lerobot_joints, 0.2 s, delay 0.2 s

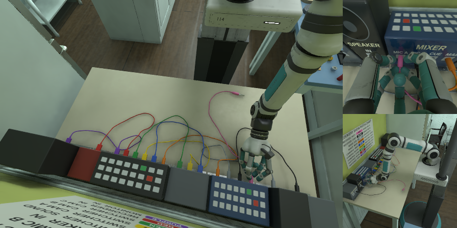R joints -22 66 107 21 -52 141, 669 175 62, 85 5 -53, -39 -61 -69, 23, tips 0 -28 146, 27 -9 147, 4 9 145, 12 -17 93, -9 -2 146. Torso joints 856. Base. Camera 762 -84 735, -39 -15 -91, -21 97 -7
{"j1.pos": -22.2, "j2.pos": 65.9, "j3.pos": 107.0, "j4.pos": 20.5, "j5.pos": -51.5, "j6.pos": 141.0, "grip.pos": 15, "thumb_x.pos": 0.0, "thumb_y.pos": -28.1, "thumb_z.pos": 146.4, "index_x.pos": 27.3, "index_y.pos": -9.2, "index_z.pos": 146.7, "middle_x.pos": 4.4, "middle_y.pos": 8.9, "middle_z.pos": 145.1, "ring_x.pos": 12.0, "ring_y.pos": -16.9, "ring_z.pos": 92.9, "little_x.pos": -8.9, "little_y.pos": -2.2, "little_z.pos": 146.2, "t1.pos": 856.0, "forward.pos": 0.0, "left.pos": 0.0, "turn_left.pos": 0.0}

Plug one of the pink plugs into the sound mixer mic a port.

{"j1.pos": -22.4, "j2.pos": 65.9, "j3.pos": 107.5, "j4.pos": 20.6, "j5.pos": -52.4, "j6.pos": 141.2, "grip.pos": 5, "thumb_x.pos": 0.0, "thumb_y.pos": -28.0, "thumb_z.pos": 146.8, "index_x.pos": 27.4, "index_y.pos": -9.1, "index_z.pos": 145.9, "middle_x.pos": -2.4, "middle_y.pos": 0.0, "middle_z.pos": 138.7, "ring_x.pos": 11.9, "ring_y.pos": -16.8, "ring_z.pos": 92.9, "little_x.pos": 1.5, "little_y.pos": 2.8, "little_z.pos": 139.6, "t1.pos": 856.1, "forward.pos": 0.0, "left.pos": 0.0, "turn_left.pos": 0.0}
